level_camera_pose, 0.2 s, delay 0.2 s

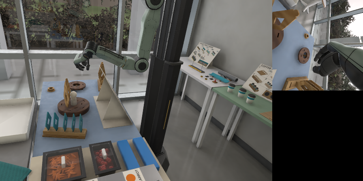R -329 489 1284, 18 77 61, -97 5 22, 18, tips 19 37 149, 30 75 150, 8 75 150, -13 48 80. Base. Camera 1486, 5 44 90, 99 -11 0
R418622571518577561403505522018t500500500i500500500m500500500r500500500 B500500500

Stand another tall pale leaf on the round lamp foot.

R423621598540576551422499563018
